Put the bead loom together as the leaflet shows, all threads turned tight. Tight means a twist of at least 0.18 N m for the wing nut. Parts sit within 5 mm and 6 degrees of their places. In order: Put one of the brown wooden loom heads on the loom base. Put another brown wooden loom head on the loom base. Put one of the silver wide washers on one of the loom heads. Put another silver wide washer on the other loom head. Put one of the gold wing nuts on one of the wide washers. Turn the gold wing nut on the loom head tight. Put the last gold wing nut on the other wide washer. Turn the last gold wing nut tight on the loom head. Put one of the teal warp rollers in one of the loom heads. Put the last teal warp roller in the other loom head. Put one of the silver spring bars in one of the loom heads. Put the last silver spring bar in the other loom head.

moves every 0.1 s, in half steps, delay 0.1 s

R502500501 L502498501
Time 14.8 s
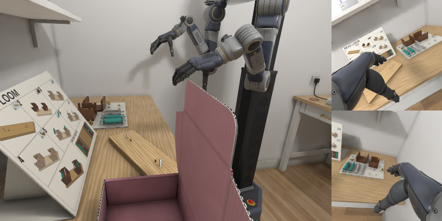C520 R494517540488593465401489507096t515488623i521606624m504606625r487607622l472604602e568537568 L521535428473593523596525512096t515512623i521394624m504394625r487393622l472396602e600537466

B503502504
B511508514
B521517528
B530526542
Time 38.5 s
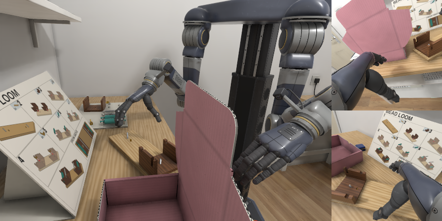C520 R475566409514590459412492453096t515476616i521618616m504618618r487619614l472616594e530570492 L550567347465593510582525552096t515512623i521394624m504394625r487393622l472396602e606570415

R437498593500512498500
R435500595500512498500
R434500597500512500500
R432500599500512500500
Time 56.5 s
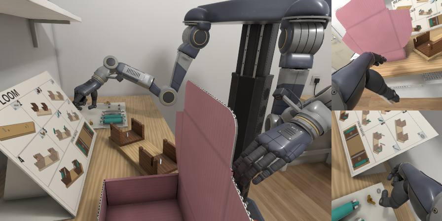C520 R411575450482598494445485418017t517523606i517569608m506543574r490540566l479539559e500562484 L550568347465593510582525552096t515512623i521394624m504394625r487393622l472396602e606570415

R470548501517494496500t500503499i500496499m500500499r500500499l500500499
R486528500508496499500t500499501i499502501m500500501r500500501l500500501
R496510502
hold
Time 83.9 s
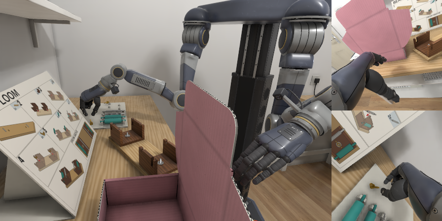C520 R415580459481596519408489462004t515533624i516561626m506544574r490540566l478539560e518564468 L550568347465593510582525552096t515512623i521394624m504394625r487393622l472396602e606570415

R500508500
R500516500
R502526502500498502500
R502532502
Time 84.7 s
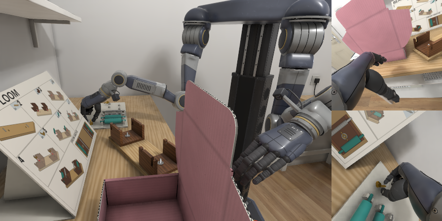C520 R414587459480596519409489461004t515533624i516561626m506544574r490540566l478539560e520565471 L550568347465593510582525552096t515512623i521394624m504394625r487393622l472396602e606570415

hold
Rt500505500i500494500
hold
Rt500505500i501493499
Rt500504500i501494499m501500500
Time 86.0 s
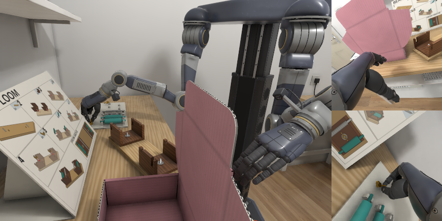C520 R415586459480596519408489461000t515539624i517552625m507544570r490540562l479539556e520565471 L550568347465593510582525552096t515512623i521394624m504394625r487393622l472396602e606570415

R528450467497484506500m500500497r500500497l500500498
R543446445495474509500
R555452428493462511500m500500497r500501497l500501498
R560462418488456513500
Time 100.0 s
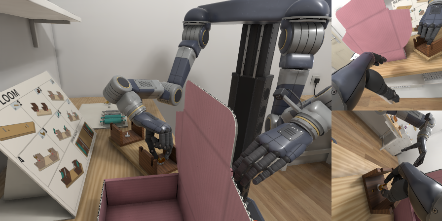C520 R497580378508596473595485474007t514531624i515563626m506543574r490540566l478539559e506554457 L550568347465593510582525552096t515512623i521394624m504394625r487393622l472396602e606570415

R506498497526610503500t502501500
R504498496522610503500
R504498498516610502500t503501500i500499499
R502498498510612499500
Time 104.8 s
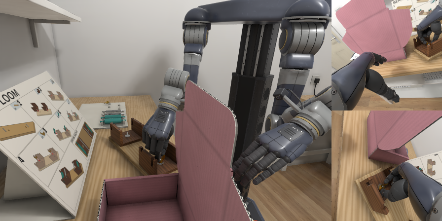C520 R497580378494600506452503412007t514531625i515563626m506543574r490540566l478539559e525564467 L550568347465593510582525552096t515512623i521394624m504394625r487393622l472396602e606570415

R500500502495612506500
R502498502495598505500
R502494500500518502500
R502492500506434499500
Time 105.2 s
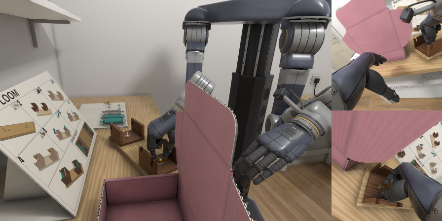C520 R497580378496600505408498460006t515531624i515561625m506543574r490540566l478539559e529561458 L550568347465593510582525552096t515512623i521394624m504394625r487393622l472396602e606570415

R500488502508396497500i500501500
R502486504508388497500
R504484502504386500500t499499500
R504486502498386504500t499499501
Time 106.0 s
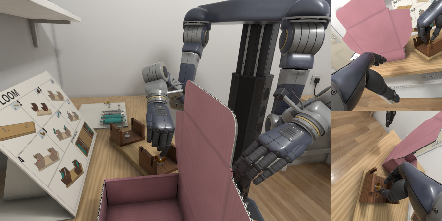C520 R497576378491599491549497413006t515531625i516562625m506543574r490540566l478539559e516562464 L550568347465593510582525552096t515512623i521394624m504394625r487393622l472396602e606570415

R497498508476388495500
R499496506474388497500
R497498506474390499500
R495500505474390499500
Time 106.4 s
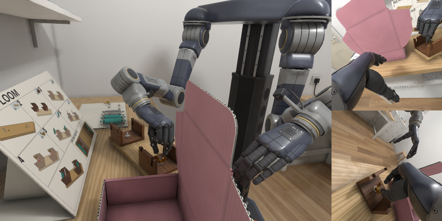C520 R497575378506596473594486469006t515531625i516562625m506543574r490540566l478539559e507556458 L550568347465593510582525552096t515512623i521394624m504394625r487393622l472396602e606570415

R496500504477390507500
R498498504480400516500
R502498504488438513500
R502498502495478505500
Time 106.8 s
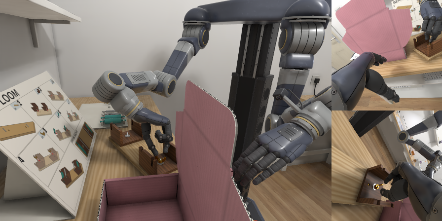C520 R497575379523593470589493545006t515531625i516562625m506543574r490540566l478539559e497540446 L550568347465593510582525552096t515512623i521394624m504394625r487393622l472396602e606570415

hold
hold
hold
hold
R502516502
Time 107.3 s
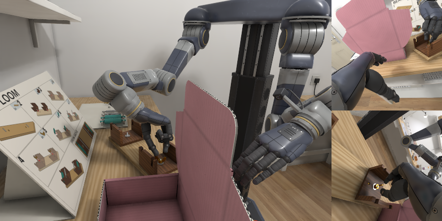C520 R497575379523592470587494548006t515531625i516562625m506543574r490540566l478539559e496538444 L550568347465593510582525552096t515512623i521394624m504394625r487393622l472396602e606570415

R502530502502508498500
R502524502509546489500
R502508502516586484500
R504500502521604488500
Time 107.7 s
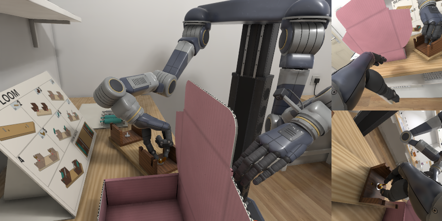C520 R497580379520593469596488526006t515531625i516562625m506543574r490540566l478539559e499546450 L550568347465593510582525552096t515512623i521394624m504394625r487393622l472396602e606570415

R506498501525608495500
R506498499526610499500
R506496499526610501500
R504496496524610503500t501501499
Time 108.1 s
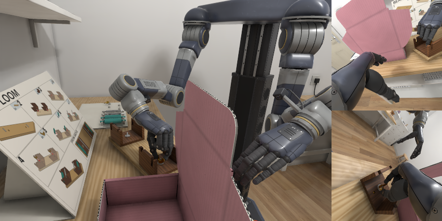C520 R497580378503597477588487454007t514531625i516562625m506543574r490540566l478539559e508557460 L550568347465593510582525552096t515512623i521394624m504394625r487393622l472396602e606570415

R504498496522610503500
R504498498516610502500i499500500
R502498498510612499500
R500498498506612499500t502501500
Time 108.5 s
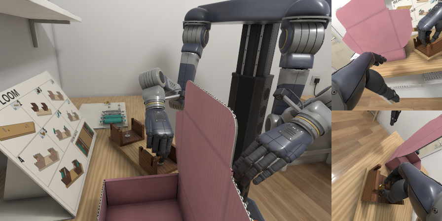C520 R497580378490599497524500403007t514531624i515563625m506543574r490540566l478539559e519564467 L550568347465593510582525552096t515512623i521394624m504394625r487393622l472396602e606570415

R500498498504612498500e533498480
R500498500500612498500i500499500
R502500500496612502500t502502500
R500500502495614505500
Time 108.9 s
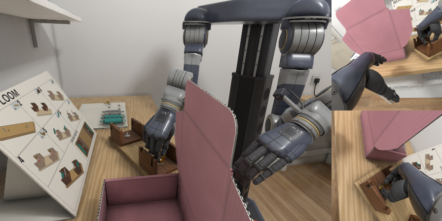C520 R497580378495600506443503418007t514531624i515563626m506543574r490540566l478539559e526564465 L550568347465593510582525552096t515512623i521394624m504394625r487393622l472396602e606570415

R500498502495598505500
R502496500500518502500
R502492500506434499500
R502488502508396497500
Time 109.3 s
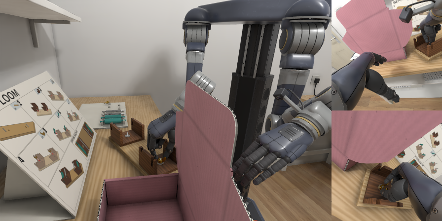C520 R497580378496600506412499452006t515532624i515562626m506543574r490540566l478539559e528562461 L550568347465593510582525552096t515512623i521394624m504394625r487393622l472396602e606570415

R502486504506388497500
R502484504502386500500t499499500
R502484502498386504500
R502490504494386503500
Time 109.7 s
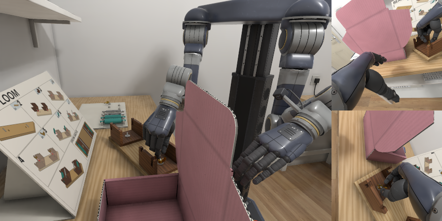C520 R497576378491600504477502403005t516532624i515562626m506543574r490540566l478539559e522564466 L550568347465593510582525552096t515512623i521394624m504394625r487393622l472396602e606570415

R502494504492386501500
R499498506486388498500
R499498508480388496500
R497498508476388497500
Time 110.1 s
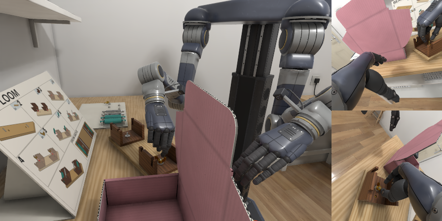C520 R497576378491599491549496413006t515531624i515562626m506543574r490540566l478539559e516562464 L550568347465593510582525552096t515512623i521394624m504394625r487393622l472396602e606570415

R497498508474390499500
R495498505472390497500
R495498505474390499500
R498500504477390509500
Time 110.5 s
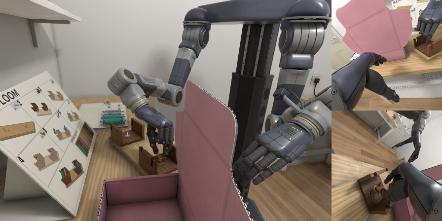C520 R497575379512595470598484490006t515531624i515562626m506543574r490540566l478539559e500549453 L550568347465593510582525552096t515512623i521394624m504394625r487393622l472396602e606570415

R498500502480400518500
R500498502488438513500
hold
hold
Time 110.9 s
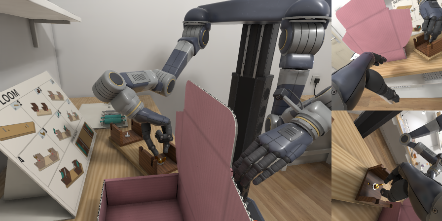C520 R497576378523593469588494547006t515531624i515562626m506543574r490540566l478539559e496538445 L550568347465593510582525552096t515512623i521394624m504394625r487393622l472396602e606570415

R500498504500500500500
hold
R502502502
R502516502
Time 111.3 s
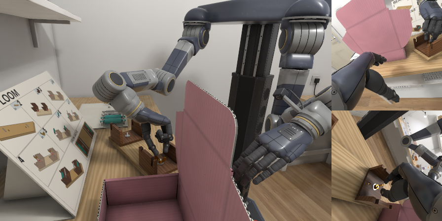C520 R497576379523593470587494548006t515531624i515562626m506543574r490540566l478539559e496538445 L550568347465593510582525552096t515512623i521394624m504394625r487393622l472396602e606570415

R502528502500508498500
R502522502507546491500
R502508502516586484500
R504500502522604486500
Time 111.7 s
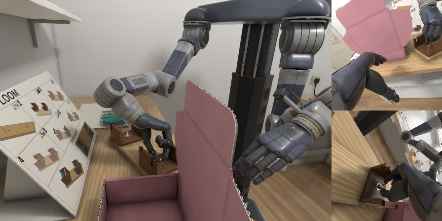C520 R497580379520593469596488526006t515531624i515562626m506543574r490540566l478539559e499546451 L550568347465593510582525552096t515512623i521394624m504394625r487393622l472396602e606570415

R506498501525610495500e562572558
R506498499528610499500
R506496499528610499500
R504496496524610503500
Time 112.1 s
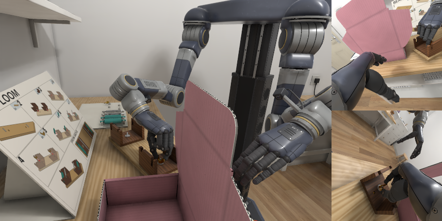C520 R497580379503597477588487454007t514531624i515562626m506543574r490540566l478539559e509557460 L550567347465593510582525552096t515512623i521394624m504394625r487393622l472396602e606570415

R504498496522610505500t502501500
R504498498516610502500
R502498498508612501500i500500499
R502498498506612499500t503502500
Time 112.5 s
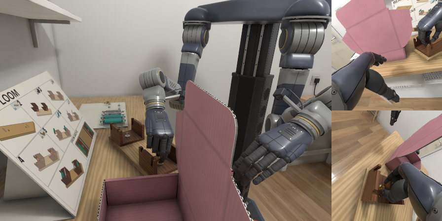C520 R497580378491600497524500403007t514531624i515562626m506543574r490540566l478539559e519564467 L550568347465593510582525552096t515512623i521394624m504394625r487393622l472396602e606570415

R500498498504612496500
R500498498500612500500i500499500
R500498500496612504500
R500498500493612505500
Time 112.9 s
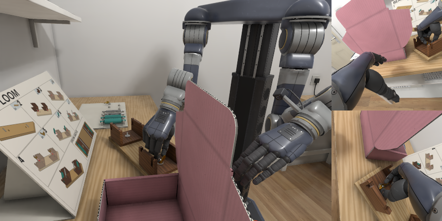C520 R497580378495600507434502425006t515531625i515563625m506543574r490540566l478539559e526563464 L550568347465593510582525552096t515512623i521394624m504394625r487393622l472396602e606570415

R502496500495596506500t502501500
R502494500500518502500
R502492500504434498500
R502488504508396497500
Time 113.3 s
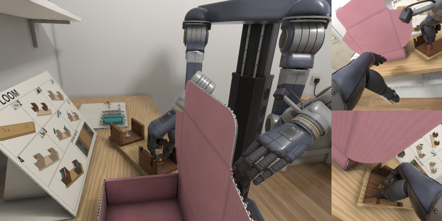C520 R497580378496600505408499460006t515531625i516562625m506543574r490540566l478539559e528561458 L550568347465593510582525552096t515512623i521394624m504394625r487393622l472396602e606570415

R502484504508388499500t500500499
R502484502502386502500t499500500
R502486502498386504500
R502490504496386504500
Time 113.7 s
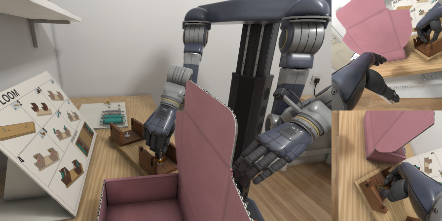C520 R497577378492600505466502406006t516532624i516562625m506543574r490540566l478539559e523564466 L550568347465593510582525552096t515512623i521394624m504394625r487393622l472396602e606570415

R502492504492386501500t499500500
R499496506486388498500e460482477
R497498508480388496500
R497498508476388495500
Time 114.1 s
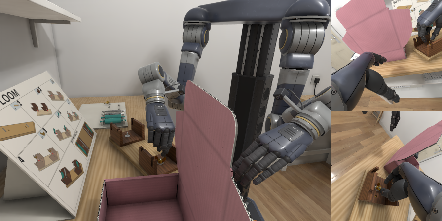C520 R497576378491599491549497413006t515532625i516562625m506543574r490540566l478539559e516562464 L550568347465593510582525552096t515512623i521394624m504394625r487393622l472396602e606570415

R495498507474390497500
R495500505472390499500
R496500504472390501500
R498498504477390509500
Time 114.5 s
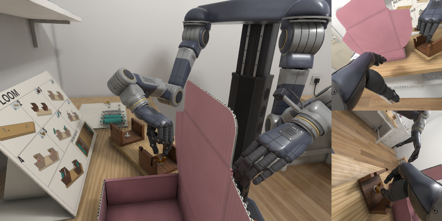C520 R497576379512595470598484490006t515532624i516562625m506543574r490540566l478539559e500549453 L550568347465593510582525552096t515512623i521394624m504394625r487393622l472396602e606570415

R500498504480400516500
R500498502488438513500
hold
hold
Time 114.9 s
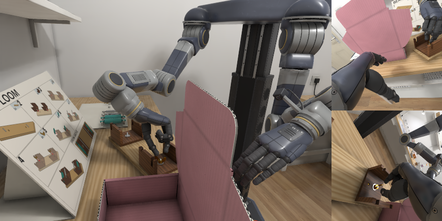C520 R497576379523592469588494547006t515532624i516562625m506543574r490540566l478539559e496538445 L550568347465593510582525552096t515512623i521394624m504394625r487393622l472396602e606570415

R502498504500500500500
R502502504
R502516502
R500528502500508498500
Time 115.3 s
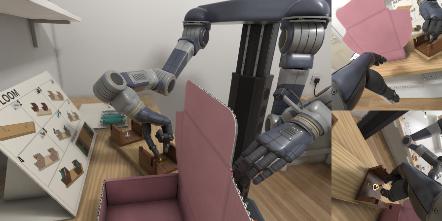C520 R497576379523593470587494548006t515532624i516562625m506543574r490540566l478539559e496538445 L550568347465593510582525552096t515512623i521394624m504394625r487393622l472396602e606570415

R502522502509546491500
R504510502518586482500
R504500502522604486500
R504498500525610497500
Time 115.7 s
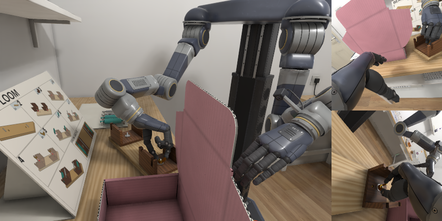C520 R497580379519593469598486516006t514531625i516562625m506543574r490540566l478539559e499546451 L550568347465593510582525552096t515512623i521394624m504394625r487393622l472396602e606570415

R506498499526610501500
R506496497526610501500t502500500
R506496497526610501500
R504496496522610505500t503501500e555526527
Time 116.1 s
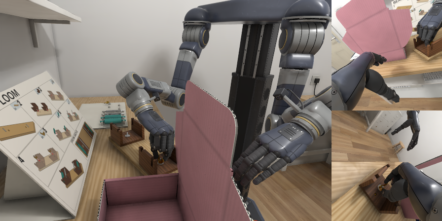C520 R497580378498598482576490436007t513531625i516562625m506543574r490540566l478539559e511560463 L550568347465593510582525552096t515512623i521394624m504394625r487393622l472396602e606570415

R504498498516610504500
R502496498508612501500
R502496498504612498500t503501499
R500498498504612496500
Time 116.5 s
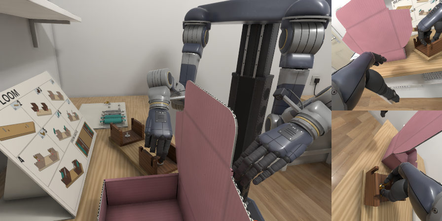C520 R497580378491600502492502400007t514531625i516562625m506543574r490540566l478539559e523564468 L550568347465593510582525552096t515512623i521394624m504394625r487393622l472396602e606570415

R500498498500612500500t503501500
R502498500496612504500
R500496500493614505500
R500496500495598506500i499500501
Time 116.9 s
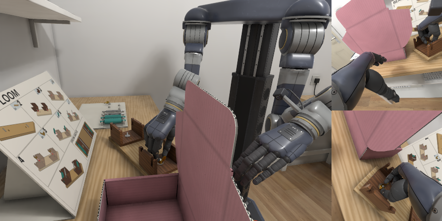C520 R497580378496600507427502432006t515531624i516562625m506543574r490540566l478539559e527563464 L550568347465593510582525552096t515512623i521394624m504394625r487393622l472396602e606570415

R502494500500518504500
R502492500504434498500
R502488502506394497500i500499499
R502484504506388499500t500501500
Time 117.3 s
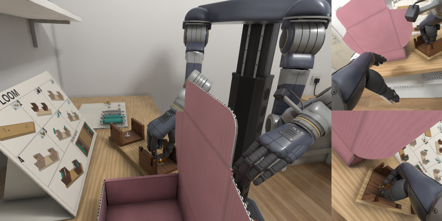C520 R497580378496600506417500444006t517531625i515563626m506543574r490540566l478539559e527562461 L550568347465593510582525552096t515512623i521394624m504394625r487393622l472396602e606570415

R502482504502388502500t498500500
R502484502498386504500i500501500
R502488502494386503500
R502492504492386501500
